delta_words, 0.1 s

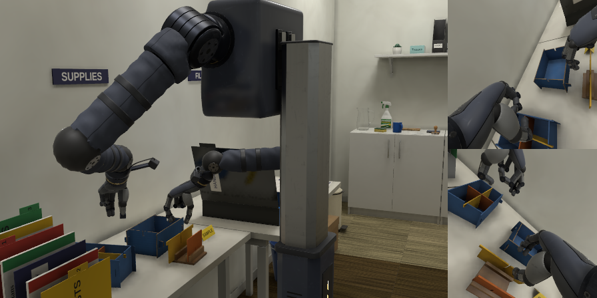R -151 450 1443, -6 100 2, -94 -7 33, 35, tips 15 22 125, 24 72 126, 6 71 126, -10 40 66, -21 39 60. L -315 408 1335, 0 100 0, 41 0 -91, 34, tips 17 -22 107, 20 -35 72, 4 -106 125, -8 -99 124, -21 -39 60. Base. Camera 577, 0 15 99, 100 1 0

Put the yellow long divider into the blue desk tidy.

R right 3 down 11 near 4 tipaway 0 open 1t500499500i500500500m500500500r500500500l500500500 L right 0 tipaway 0 close 1t500499499i500500500m500500500r500499500l500500500 B500500500
